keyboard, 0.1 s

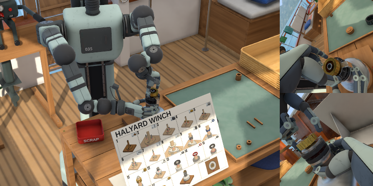R 48 1050 1378, 83 7 56, 56 0 -83, 45, tips 13 11 104, 18 68 105, 3 68 105, -10 69 102. L 52 983 1377, 1 100 0, -53 0 -85, 37, tips 12 -5 105, 13 -73 106, 5 -37 62, -8 -34 55. Base. Camera 1172, 0 59 81, 100 0 0

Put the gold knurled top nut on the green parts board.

R> x14 L> q1 x1
